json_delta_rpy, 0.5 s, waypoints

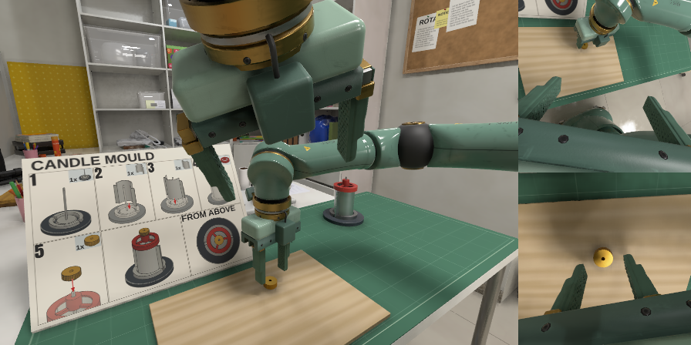R 545 14 802, 1 -2 -100, 8 -100 2, 50. L 385 130 1053, 35 -52 -77, -51 -80 31, 110. Camera 213 289 1105, 78 -58 -24, -59 -80 0

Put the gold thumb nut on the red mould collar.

{"right": {"position": {"x": 4.0, "y": 0.7, "z": -23.6}, "rotation": {"roll": 0.3, "pitch": -0.4, "yaw": 0.0}}, "left": {"position": {"x": 0.0, "y": -0.3, "z": 0.1}}}
